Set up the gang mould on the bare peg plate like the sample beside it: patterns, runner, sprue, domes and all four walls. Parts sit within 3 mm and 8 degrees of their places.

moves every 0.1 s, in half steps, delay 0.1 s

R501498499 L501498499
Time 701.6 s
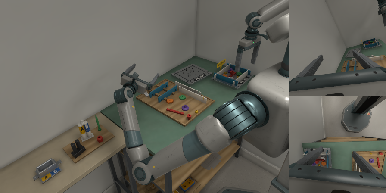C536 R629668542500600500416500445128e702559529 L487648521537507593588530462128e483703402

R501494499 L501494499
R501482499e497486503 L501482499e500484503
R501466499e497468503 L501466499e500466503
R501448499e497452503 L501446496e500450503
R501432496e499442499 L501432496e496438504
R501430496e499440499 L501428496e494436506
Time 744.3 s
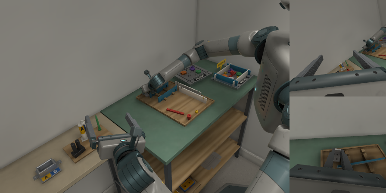C536 R479718570467571562588500547023e573648566 L456621398460507591588530537128e539676312

Re522562474
Re522564472
Re521564467
R504498501501500501500e521564465
R503498500e520564460
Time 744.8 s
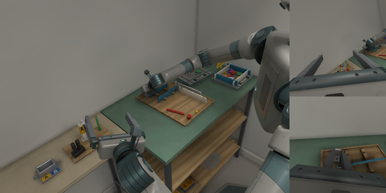C536 R478718570467571562588500547023e578659562 L456621398460507591588530537128e538676312

Re517564457
Re514566452
Re514564449
Re510564445
R504494501e507556448
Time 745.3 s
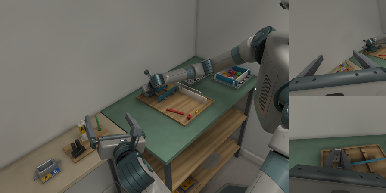C536 R478718570467571562588500547023e582672554 L456621398460507591588530537128e539676312

R504480501e501536465
R506460503500498500500
R516434507500492500500
R530420515500484500500
R550432527500472500500
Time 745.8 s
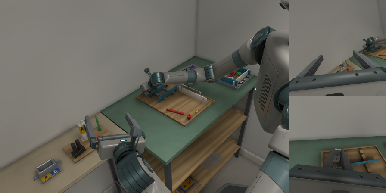C536 R479714570466571562588500548023e584678549 L456621398460507591588530537128e538676312

R567454535500460500500
R578476541500452500500
R582488539500450500500
R584494541500448500500
R584496538500448500500
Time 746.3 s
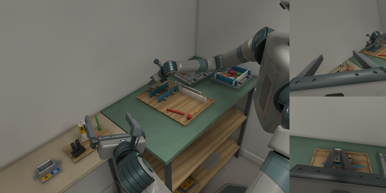C536 R491705577452571552573500568023e604668566 L456621398460507591588530537128e538676312

R584496538500448500500e639376576
R584496538500448500500
R584496538500448500500
R582496539500448500500
R582496539499450499500
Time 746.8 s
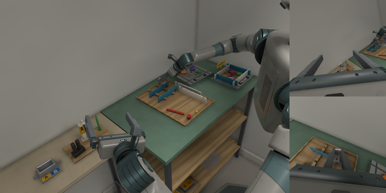C536 R507705585437570533546499589023e631643581 L456621398460507591588530537128e538676312

R579494539499450501500
R579492536499448501500
R579494533499446499500
R586496532499446496500
R592498532499448496500
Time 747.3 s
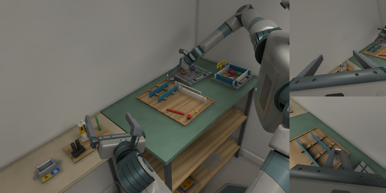C536 R521705593429569510514499599023e636605588 L456621399460507591588530537128e538676312

R595498535499448499500
R595498538499448499500
R592500538499448499500e499484499
R589500538500448497500e494496500
R588498536501448499500
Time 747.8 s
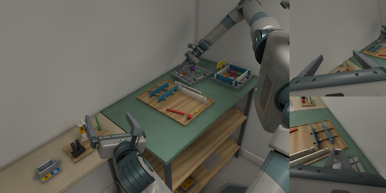C536 R538705601430570485479500598023e638595587 L456621399460507591588530537128e538676312

R584500535500450500500
R581510535500452500500
R571524528499458499500
R550536518
R528538508
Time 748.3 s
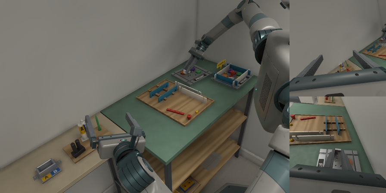C536 R553706608439570463448500585023e637601588 L456621399460507591588530537128e538676312

R513528501500494500500
hold
hold
hold
hold
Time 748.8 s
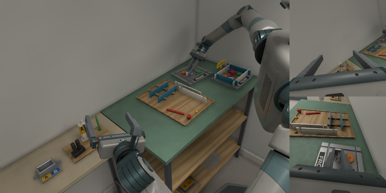C536 R557712610442571459442500582023e638609588 L456621399460507591588530537128e538676312

hold
hold
R501496496
R500496494
hold
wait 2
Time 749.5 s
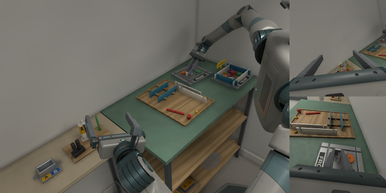C536 R556712609442571459442500582023e638609588 L456621399460507591588530537128e538676312

R501500499
R500502500
R500508500
R501512499
R501514499
R503514497
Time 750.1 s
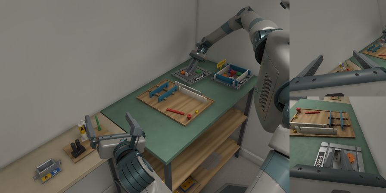C536 R556714610442570459442500582023e638611587 L456621399460507591588530537128e538676312

R503510497
hold
hold
hold
R500498497500500500510
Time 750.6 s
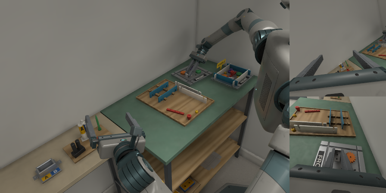C536 R556715610442571459442500582023e638613587 L456621399460507591588530537128e538676312

R501498499500500500508
R501496499
R503484497
R503470497
R503444497
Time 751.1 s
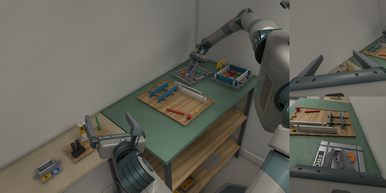C536 R556715610442571459442500582031e638613587 L456621399460507591588530537128e538676312

R503420497
R500394497
R501380496
R503378497
R503386497
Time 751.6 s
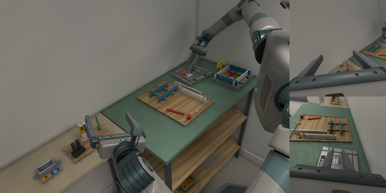C536 R556698610442571459442500582031e637597588 L456621399460507591588530537128e538676312

R503408497
R503432497
R503458497
hold
hold
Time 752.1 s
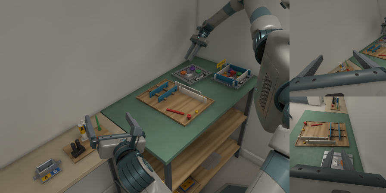C536 R556683610442571459442500582031e637582586 L456621399460507591588530537128e538676312

hold
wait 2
R501486496e494488500 L503488497e499490501
R501470496e494472500 L503472497e499474501
R501450496e496454499 L503452497e496456501
R501438499e499444499 L501438496e493444501
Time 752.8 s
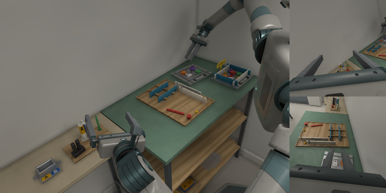C536 R556682610442571459442500582031e637580585 L456620399460507591588530537128e538675312

R503434497e499440499 L503434497e493438501
R503438497e499444501 L503438497e496440501
R503452497e500456503 L503454497e503450503
hold
hold
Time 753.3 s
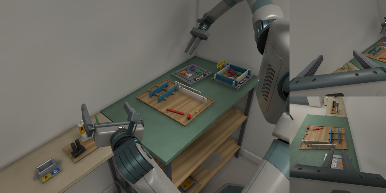C536 R556670610442571459442500582031e636569585 L456608399460507591588530537128e538664312

hold
hold
hold
B503504500
B510513500
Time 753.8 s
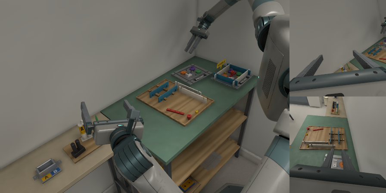C536 R556669610442571459442500582031e636567585 L456607399460507591588530537128e538662312

B518525500
B525535501
B531543501
B535549501
L501498499 B537552500
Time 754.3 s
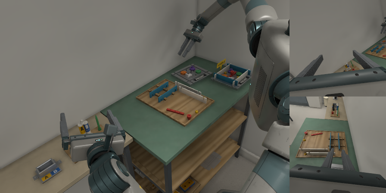C536 R541669596442571459442500582031e624567574 L441607384459507591588530537128e526662300

B537552500
B535549500
B532544501
B527537501
B520528501
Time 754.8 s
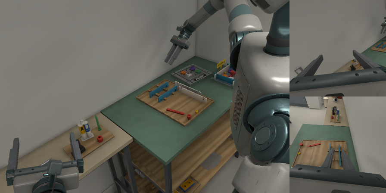C536 R517669573443571459442500581031e600567552 L418607362459507591588530537128e502662278

B512517500
B505507500
hold
hold
hold
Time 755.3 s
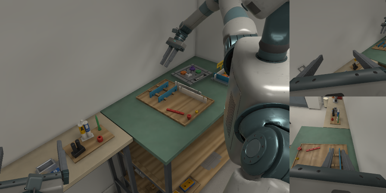C536 R512669568442571459442500581031e592567544 L413607357459507591588530537128e495662271

hold
hold
hold
hold
hold
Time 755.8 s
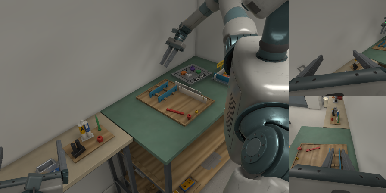C536 R512669568443571459442500581031e592567545 L412607357459507591588530537128e495662271

hold
hold
hold
hold
hold
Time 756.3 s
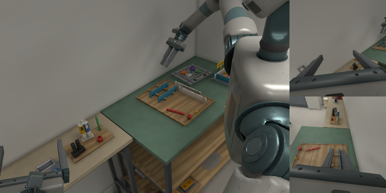C536 R512669569442571459442500581031e592567545 L412607357459507591588530537128e495662271

R503502489500504500500
R506508480501512499500
R508516460501522499500
R512524445503532497493
R517532429503542497500
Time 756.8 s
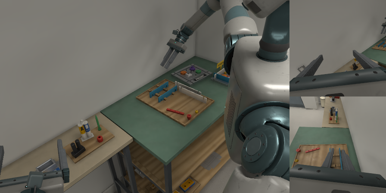C536 R512671565440571463448500585031e593565544 L413607357459507591588530537128e495662271

R519538424501548496500
R522542418503550494500
R524542419501550493500
R521536431500542494500e558514490
R517528446500532494500e552524493
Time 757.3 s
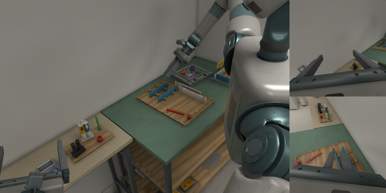C536 R515678551433573485477499597024e603559540 L413607357459507591588530537128e495662271

R514522457499524496500e548530494
R511518463500520497500
R510516465500518497500
R510514465500518497500
R510514465500518497500
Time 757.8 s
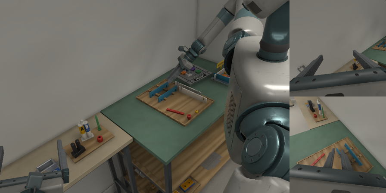C536 R517683544433575496494500600024e615566539 L412607357459507591588530537128e495662271

R508516466500518497500
R507516465500520497500e548566488
R507516465500520497500e538560490
R507520459500524497500e530558493
R510526448500530497500e521564496
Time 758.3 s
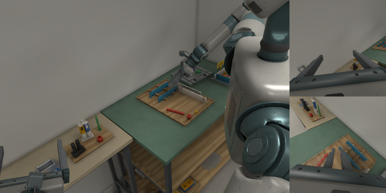C536 R519686537435576504507500600024e626578536 L413607357459507591588530537128e495662271

R512534436499538496500e507574501
R514540426499544496500e480572511 Le500500500
R515550425499548496500e438560529
R515564428500546497500e383544550
R512576439500540497500e333534560
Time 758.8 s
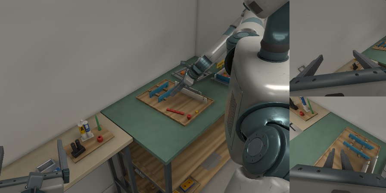C536 R521695525441578520533500595024e626591537 L413607357459507591588530537128e495662271

R507586453500530500500e314532555
R505588466500520500500e325538541
R504578479500512500500e367540521
R504560487e410534512
R504538493
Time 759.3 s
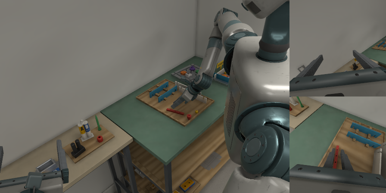C536 R522711517446578530548499588024e595598546 L412607357459507591588530537128e495662271

hold
hold
hold
hold
hold
hold
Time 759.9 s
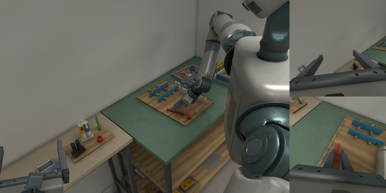C536 R522715517446579530549499587024e589601547 L413607357459507591588530537128e495662271

hold
R504498501
hold
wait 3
R501508496
R501518496
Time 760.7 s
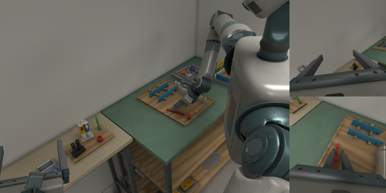C536 R523715517446579530549499587024e589600547 L413607357459507591588530537128e495662271

R501526496
R500524497
R500516497
hold
hold
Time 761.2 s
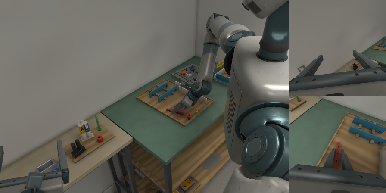C536 R523719517446579530549499587024e585603547 L412607357459507591588530537128e495662271

R503500497500500500485
hold
hold
hold
R501496499e508500500
R501484499500502500495e523496500
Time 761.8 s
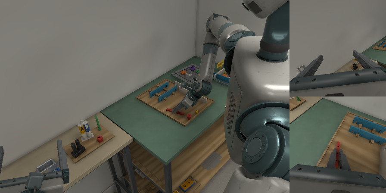C536 R523719517446579530549499587013e585603547 L413607357459507591588530537128e495662271

R503466503
R509438514499508501500
R514418531499516501500
R524422555500530500500
R533440575501540501500
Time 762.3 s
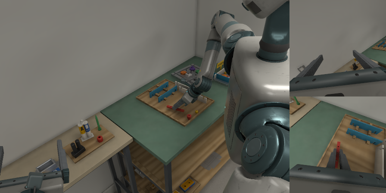C536 R524712518448579532552500586013e593599546 L412607357459507591588530537128e495662271

R537464587501546501500
R540482593501550501500
R540492596500552500500
R542496597500552500500
R543496596500552500500
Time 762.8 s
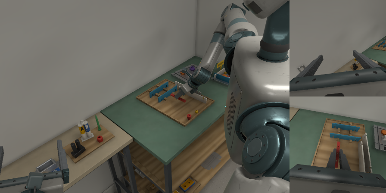C536 R530705535459579546574500567013e603593545 L412607357459507591588530537128e495662271

R542496595500552500500
R542496595501552499500
R542498595501552499500
R542498595501552499500
R542498595501552501500
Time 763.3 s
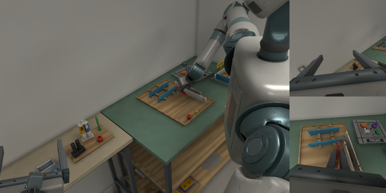C536 R538705554477579557593500537013e605591544 L413607357459507591588530537128e495662271

R542496595501552501500
R542496595501552501500
R542496595500552500500
R542496595501552499500
R542496595501552499500
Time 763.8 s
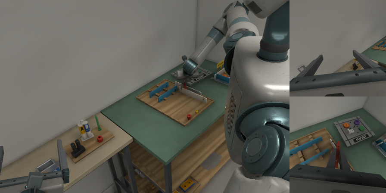C536 R546705572498579561600500503013e605591545 L413607357459507591588530537128e495662271

R542496595501552499500
R542496595500552500500
R542496595501552501500
R540496593501552501500
R540496593501552501500
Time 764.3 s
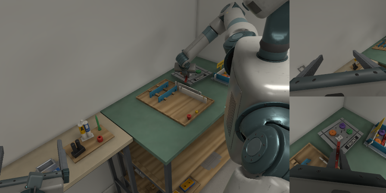C536 R553705591520579558595500468013e601592545 L413607357459507591588530537128e495662271

R540496593500552500500
R540496593500550500500
R542496595501550499500
R540498593503550500500
R539502589503548500500
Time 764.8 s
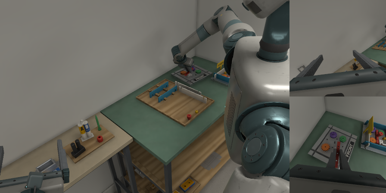C536 R561705610538579548578499438013e592596547 L413607357459507591588530537128e495662271

R536508580503544500500e404544501
R524518558501532501500
R514526534
R507520516
R504512504
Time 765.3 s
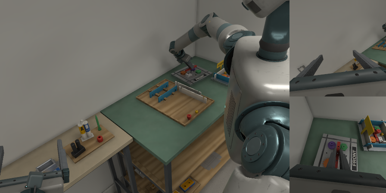C536 R567708625550579536559499419013e577603547 L412607357459507591588530537128e495662271

hold
hold
hold
hold
hold
hold
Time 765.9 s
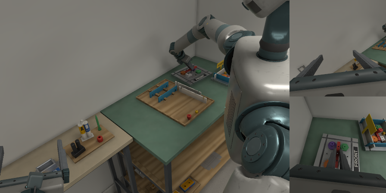C536 R567710625550579536558500419013e575605547 L412607357459507591588530537128e495662271

R501496496
hold
R501496496500502500500
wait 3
R501500496501500499500
R501502496
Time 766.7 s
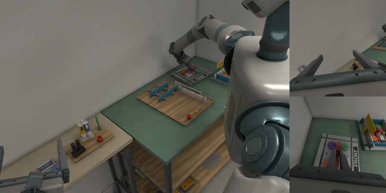C536 R567710625550579535558500418013e575605547 L413607357459507591588530537128e495662271

R501508496
R501514496
R501520496
R501524496
R500524497
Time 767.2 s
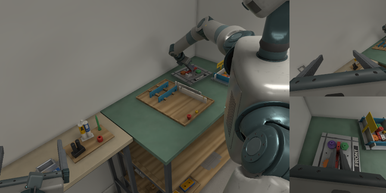C536 R567713625551578536558500418013e573607546 L413607357459507591588530537128e495662271

R501522499
R501514499
hold
hold
hold
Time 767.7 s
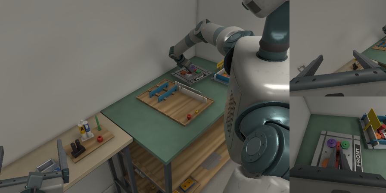C536 R567716625551578536558500418013e571610546 L413607357459507591588530537128e495662271

hold
hold
R503498497500500500510
R501498496500500500508
R501498499
hold
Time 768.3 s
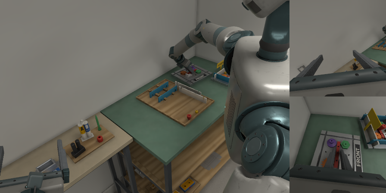C536 R567717625551578536558500418021e571610546 L413607357459507591588530537128e495662271

R500488497
R501472496500498500500
R500452486500492500500
R497432466501482499500
R493432442503470497500
R487448422504460496500
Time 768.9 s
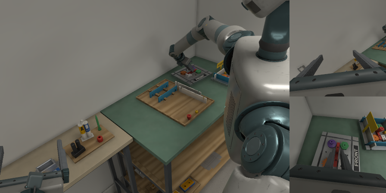C536 R567711623550578537561499420021e576605547 L412607357459507591588530537128e495662271

R483470410504452496500
R480486404504448496500
R477494401504448499500
R478498400504448499500
R480498398504448499516
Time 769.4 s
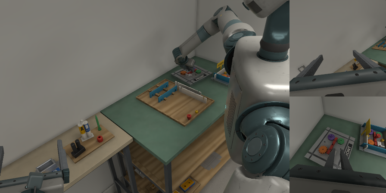C536 R563705607538575554582500443021e594595547 L413607357459507591588530537128e495662271

R482498398506446497500e544484490
R481498400506446497500e540488491
R480498398504446499500e534490491
R481498400504448499500e527490493
R481498400506448500500e521492493
